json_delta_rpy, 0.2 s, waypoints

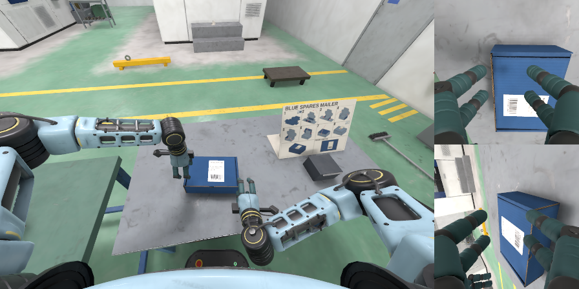R 362 -100 165, 87 -1 -50, -50 1 -87, 45, tips 19 -31 131, 19 31 131, -19 30 131, -19 -30 131. L 434 134 177, 0 0 -100, 100 -1 0, 47, tips 19 32 131, 19 -32 131, -19 -32 131, -19 32 131. Base. Head 0 50. Camera 130 2 702, 64 0 -77, 0 -100 0

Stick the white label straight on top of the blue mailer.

{"right": {"position": {"x": 0.6, "y": -0.8, "z": -0.5}, "rotation": {"roll": 0.1, "pitch": 0.0, "yaw": 0.0}, "grip": 0.40, "index": {"index_x": 0.0, "index_y": 0.4, "index_z": 0.3}, "middle": {"middle_x": 0.0, "middle_y": 0.1, "middle_z": -0.1}, "ring": {"ring_x": 0.0, "ring_y": -0.1, "ring_z": -0.1}}, "left": {"position": {"x": 0.3, "y": 2.4, "z": 0.1}, "rotation": {"roll": 0.4, "pitch": 0.3, "yaw": 0.1}, "grip": 0.41, "thumb": {"thumb_x": 0.0, "thumb_y": -0.2, "thumb_z": 0.0}, "index": {"index_x": 0.0, "index_y": 1.0, "index_z": 0.0}, "middle": {"middle_x": 0.0, "middle_y": 2.0, "middle_z": 0.0}, "ring": {"ring_x": 0.0, "ring_y": -0.7, "ring_z": 0.0}}, "base": {"forward": 0.1, "left": 0.0, "turn_left": 0.0}}
